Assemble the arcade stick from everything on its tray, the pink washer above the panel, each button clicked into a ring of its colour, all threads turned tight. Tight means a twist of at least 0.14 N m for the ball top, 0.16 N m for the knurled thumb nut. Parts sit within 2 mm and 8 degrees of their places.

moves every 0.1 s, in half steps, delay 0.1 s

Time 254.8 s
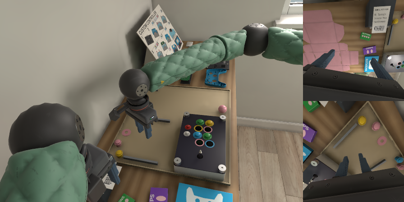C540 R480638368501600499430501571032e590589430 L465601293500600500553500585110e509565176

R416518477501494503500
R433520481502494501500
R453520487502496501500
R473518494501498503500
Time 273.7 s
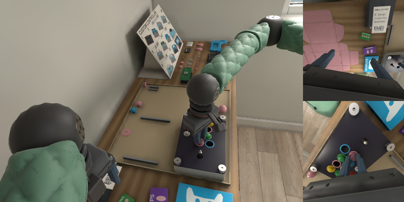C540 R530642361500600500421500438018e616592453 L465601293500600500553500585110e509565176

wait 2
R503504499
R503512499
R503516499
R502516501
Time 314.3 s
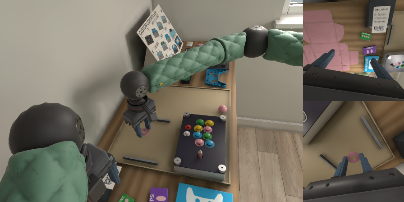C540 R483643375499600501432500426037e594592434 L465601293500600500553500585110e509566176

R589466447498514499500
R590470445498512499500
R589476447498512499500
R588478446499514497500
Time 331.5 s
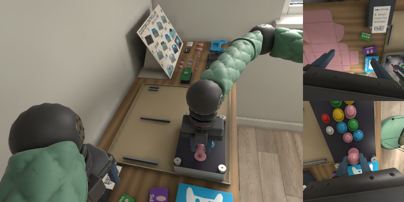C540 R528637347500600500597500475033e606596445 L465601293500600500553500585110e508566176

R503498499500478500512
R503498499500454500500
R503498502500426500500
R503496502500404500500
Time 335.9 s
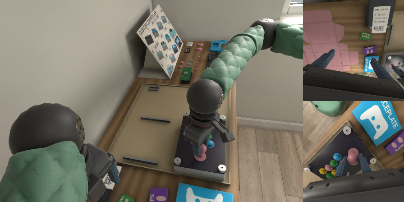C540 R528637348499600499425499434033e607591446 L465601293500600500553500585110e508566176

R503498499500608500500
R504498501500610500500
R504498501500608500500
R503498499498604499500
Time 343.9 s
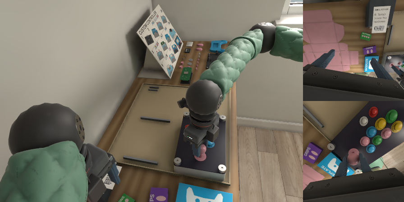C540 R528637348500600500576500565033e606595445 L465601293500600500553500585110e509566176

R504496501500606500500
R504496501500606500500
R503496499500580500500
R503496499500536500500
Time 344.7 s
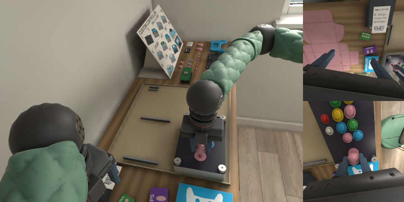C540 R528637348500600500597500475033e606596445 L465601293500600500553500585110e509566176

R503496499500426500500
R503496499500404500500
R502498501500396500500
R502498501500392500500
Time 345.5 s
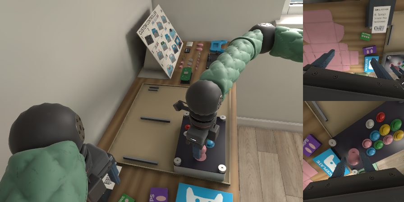C540 R527637347500600500545500589045e606594445 L465601293500600500553500585110e509565176

R503500499500394500500
R502498501500392500500
R502496501500392500500
R504496501500392500500
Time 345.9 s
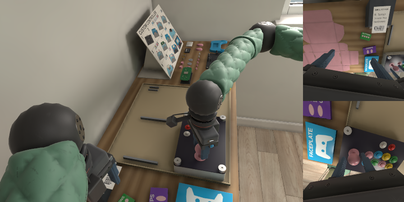C540 R527637347500600500467500595045e606593445 L465601293500600500553500585110e509565176

R504498501500394500500
R503498499500394500500
R502496501499392502500
R502496501499394502500
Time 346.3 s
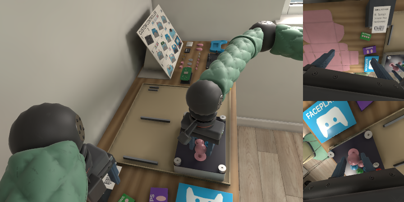C540 R528637347500600500409500540045e606593445 L465601293500600500553500585110e509565176

R503498499500392500500e495494497
R503498499500392500500
R503496499500392500500
R502496501500392500500
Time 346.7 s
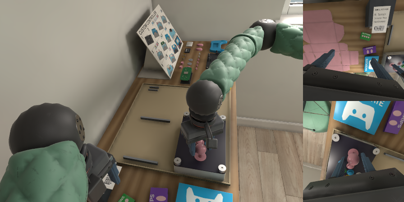C540 R527637347500600500408500461045e606591445 L465601293500600500553500585110e509565176

R502496501500394500500
R504498501500394500500
R504498501502392501500
R502496501502394501500
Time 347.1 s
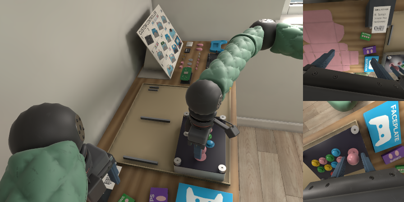C540 R528637347500600500466500406045e606591445 L465601293500600500553500585110e509565176

R502496501500394500500
R503498499500394500500
R503498499500422500500
R503496499500466500500
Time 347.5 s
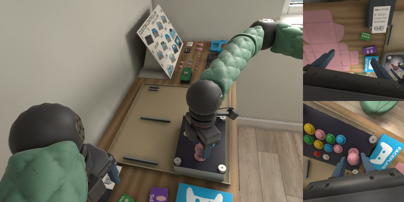C540 R527637348500600500545500411045e606591445 L465601293500600500553500585110e509565176

R502496501500492500500
hold
R504498501500500500460
R504498501500514500460
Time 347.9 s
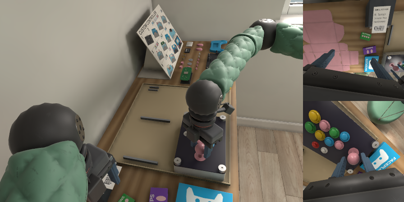C540 R527637348500600500558500419045e606591445 L465601293500600500553500585110e509565176

R502498501500536500460
R502498501499562502462e495500497
R503498499499588502500 Le493506510
R503498499500602500500
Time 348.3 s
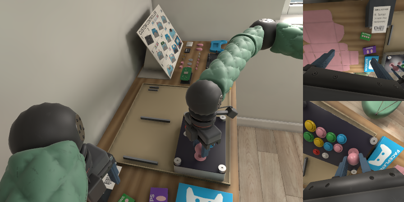C540 R528637348500600500534500406033e606590446 L465601293500600500553500585110e509566176

R503498499500606500500e493514493
R503500499500606500500
R503498499500606500500
R503498499499608502500
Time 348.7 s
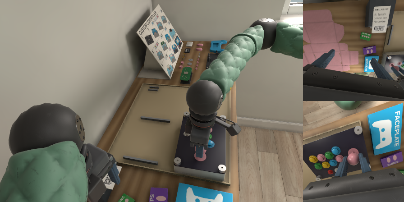C540 R528637348500600500458500409033e606591445 L465601293500600500553500585110e508566176

R503498499499606502500
R503498499500608500500
R503498499500606500500
R503498499499608502500
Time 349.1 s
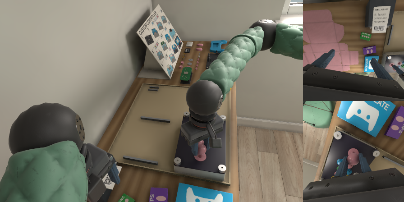C540 R528637348500600501405500469033e606592445 L465601293500600500553500585110e508566176

R503498499499606502500
R503498499499606502500
R503498499499608502500e498504499
R503498499499608502500
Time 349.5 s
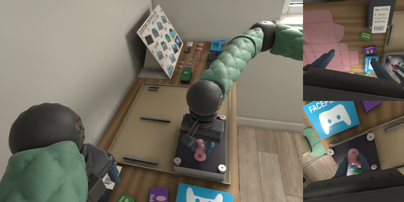C540 R528637348500600500413500548033e606593445 L465601293500600500553500585110e508566176

R503498499500608500500
R502498501500608500500
R502498501499606502500
R503498499499608502500
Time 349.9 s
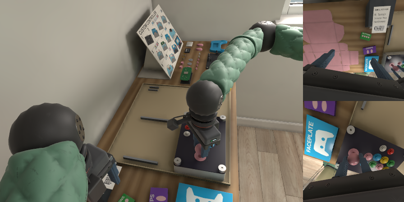C540 R528637348500600500475500597033e606593445 L465601293500600500553500585110e508566176

R503498499500608500500
R503498499500606500500
R503498499500608500500
R502498501500606500500
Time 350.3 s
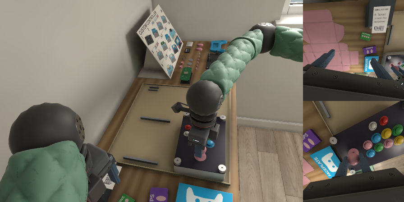C540 R528637348500600500554500584033e606595445 L465601293500600500553500585110e508566176

R502498501499606502500
R503498499499606502500e498506496
R503498499500606500500
R503498499500596500500
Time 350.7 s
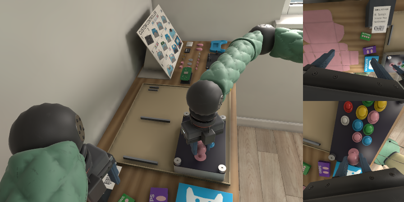C540 R528637348500600500598500519033e606596445 L465601293500600500553500585110e508565176

R502498501500554500500
hold
hold
R503498499499478502512
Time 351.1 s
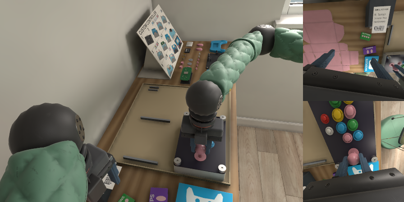C540 R528637348500600500597500475033e606596445 L465601293500600500553500585110e508565176

R503496499499454502500
R503496499500426500500
R503496499500404500500
R502498501500394500500
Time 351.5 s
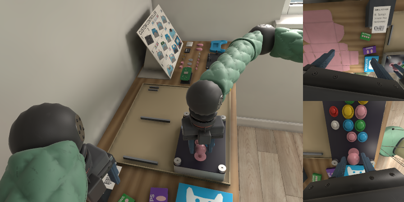C540 R528637347500600500600500508045e606596445 L465601293500600500553500585110e508565176

R503498502500392500500
R503496502500390500500
R503496499499392502500
R503498499499392502500
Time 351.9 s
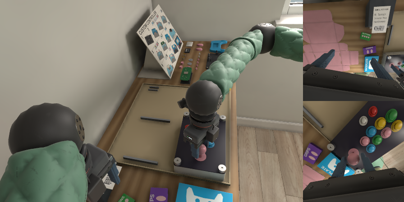C540 R528637348501600500562500578045e606595445 L465601293500600500553500585110e508565176

R502498501502392501500
R502496501502392501500
R503496499500392500500e495492497
R503498499500390500500
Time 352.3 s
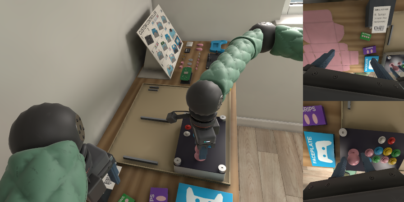C540 R527637348500600500485500599045e606594445 L465601293500600500553500585110e508565176

R503496499500392500500
R503496499500392500500
R502496501500390500500
R503498502500392500500
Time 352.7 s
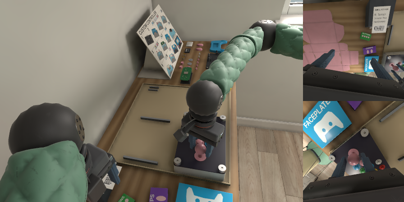C540 R527637347500600500417500555045e606592445 L465601293500600500553500585110e508565176

R504498501500394500500
R503498499500392500500
R503496499500390500500
R503496499500394500500
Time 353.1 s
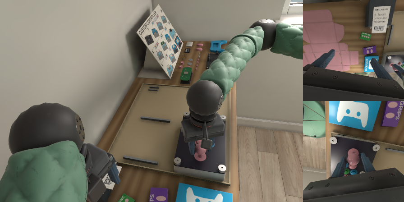C540 R527637348500600500403500475045e606591445 L465601293500600500553500585110e508565176

R502498501500392500500
R502498501500394500500
R503498499500398500500
R503496499500436500500e497498498
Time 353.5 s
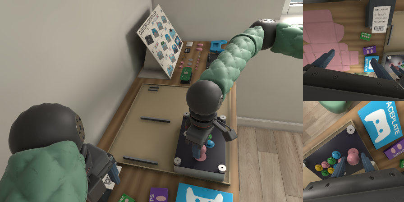C540 R527637348500600500451500413045e607591446 L465601293500600500553500585110e508565176

R504496501500480500500
hold
R503498499500500500500
R502498501500504500460
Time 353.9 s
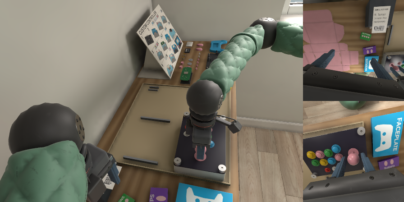C540 R528637348500600500478500402045e607590446 L465601293500600500553500585110e508564176

R502498501500522500460
R502498501500544500460
R503498499500574500490
R503498499500598500490
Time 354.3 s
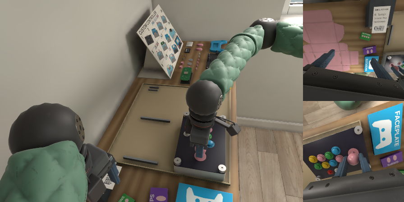C540 R527637348500600500462500407033e607590446 L465601293500600500553500585110e508564176

R503498499500606500490
R503498499500608500500
R503498499499610502500
R503498499499608502500e498504499
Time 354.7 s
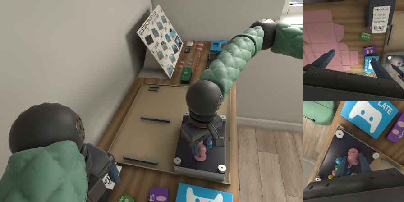C540 R527637348500600500408500461033e606591445 L465601293500600500553500585110e508564176

R502498501500608500500
R503498499500608500500
R503498499500610500500
R503498499500610500500
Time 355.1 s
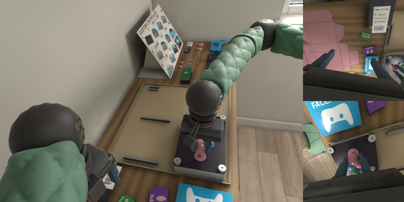C540 R527637348500600500409500541033e606592445 L465601293500600500553500585110e508565176

R502498501499610502500
R503498499499610502500
R503498499500610500500
R503498499500608500500
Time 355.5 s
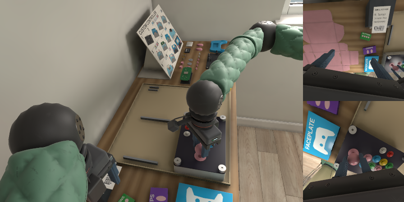C540 R528638348500600500469500595033e607593445 L465601293500600500553500585110e508565176

R502498501500610500500
R502498501500610500500
R503498499499608502500e495506494
R503498499499610502500
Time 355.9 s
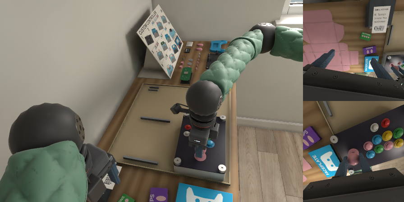C540 R528638348500600500548500588033e606595445 L465601293500600500553500585110e508565176

R503496499500610500490
R502496501500610500490
R502498501500610500490
R503498499500604500500
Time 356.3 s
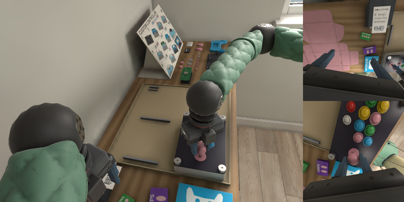C540 R527637348500600500597500524034e606596445 L465601293500600500553500585110e508565176

R503498499500564500500
hold
R502496501499506502490
R502496501499502502490
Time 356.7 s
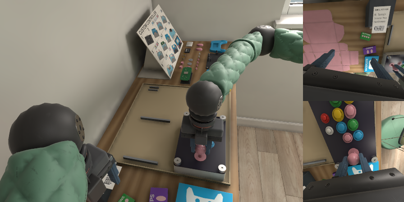C540 R527638347500600500597500475033e606597445 L465601293500600500553500585110e508565176

R502496501500500500490
hold
hold
R503496499500478500512
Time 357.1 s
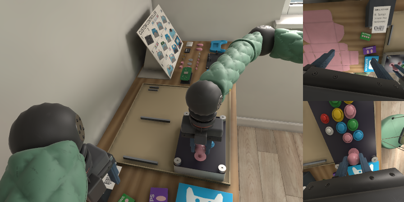C540 R527638348500600500597500475033e606597445 L465601293500600500553500585110e508565176

R503496499500454500500
R503496499499426502500
R503496499499404502500
R503498502502396501500
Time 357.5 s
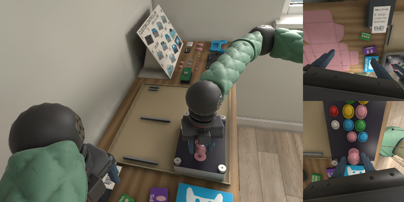C540 R527637347500600500600500508045e606597445 L465601293500600500553500585110e508565176

R502498501502394501500
R502496501500396500500e495492497
R503496499500392500500
R503498499500412500500
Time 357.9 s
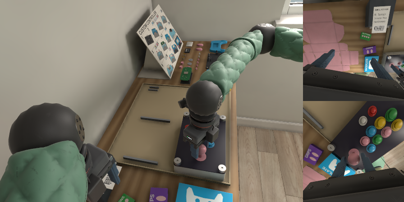C540 R527637348500600500564500577045e606595445 L465601293500600500553500585110e508565176

R503498499500456500500
hold
hold
R503498502500522500460
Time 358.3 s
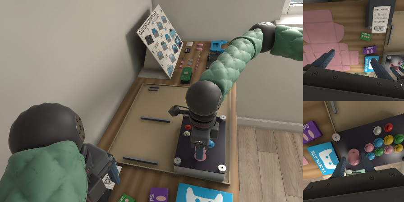C540 R527637347500600500528500596045e606594445 L465601293500600500553500585110e508565176

R503498502500548500460
R502498501499576502460
R503498499499596502490
R503498499500604500490
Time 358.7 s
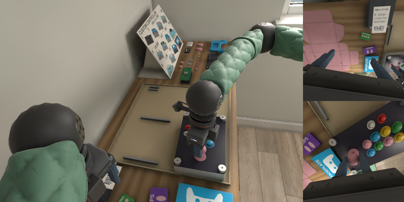C540 R527638348500600500558500581034e607595445 L465601293500600500553500585110e508565176

R503496499500606500490
R501496498500608500500
R501496498500608500500e493510493
R503498499500586500500
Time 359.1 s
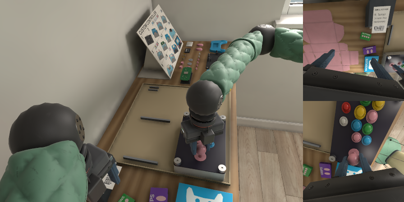C540 R527637348500600500599500514034e606597445 L465601293500600500553500585110e508565176

R502498501499548502500
R502498501
hold
R502498501500500500500
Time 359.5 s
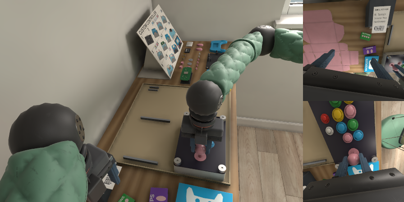C540 R527637348500600500597500475033e606597445 L465601293500600500553500585110e508565176

R502498501500490500512
R503498499500470500500
R503498499500444500500
R503498499500416500500
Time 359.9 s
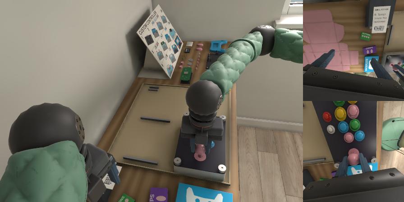C540 R527637348500600500599500485033e606597445 L465601293500600500553500585110e508565176

R503496499500400500500
R503496499500394500500
R503496499499392502500e497492498
R503496499499392502500
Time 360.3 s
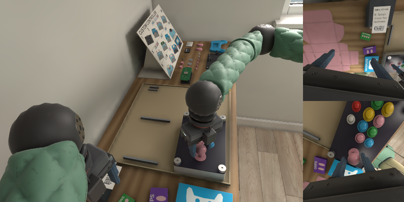C540 R527638347500600500585500552045e606596445 L465601293500600500553500585110e508565176

R502496501502396501500
R503498499500430500500
R503498499500474500500
hold
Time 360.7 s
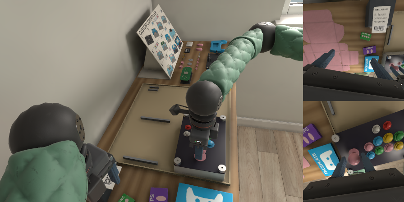C540 R527637347500600500531500595045e606594445 L465601293500600500553500585110e508564176

R502496501500500500500
hold
R503498499499502502460
R503498499499518502460
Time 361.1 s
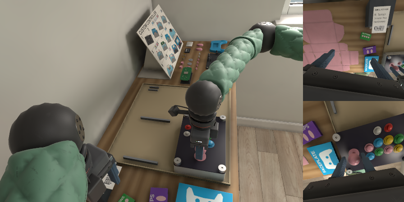C540 R527637347500600500529500596045e606594445 L465601293500600500553500585110e508564176

R503498499500540500460
R503498499500566500490
R503498499500592500490
R502498501500606500490
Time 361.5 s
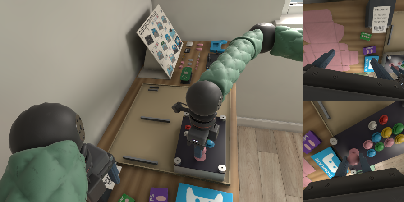C540 R527638347500600500554500584034e606595445 L465601293500600500553500585110e508564176

R503498499500608500500
R503496499500610500500
R503496499500610500500e495510494
R502496501500596500500
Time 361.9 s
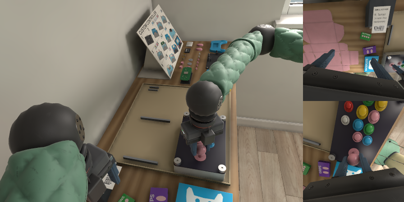C540 R527638347500600500598500519034e606596445 L465601293500600500553500585110e508565176

R502496501499554502500
R503498499499518502500
hold
hold
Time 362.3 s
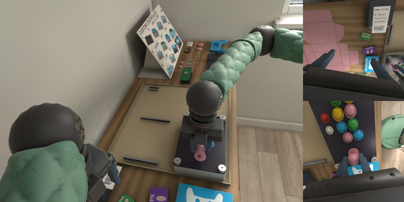C540 R527637347500600500597500475033e606597445 L465601293500600500553500585110e508564176

R502498501500480500512
R502498501500454500500
R503498499500426500500
R503496499500404500500
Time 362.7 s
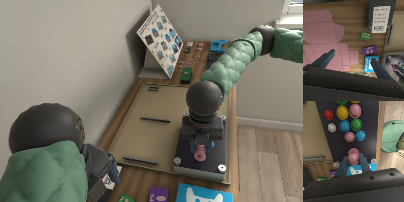C540 R527638347500600500600500491038e606597445 L465601293500600500553500585110e508564176

R503496499500394500500
R503496499500394500500
R503496499500394500500
R503496499499392502500
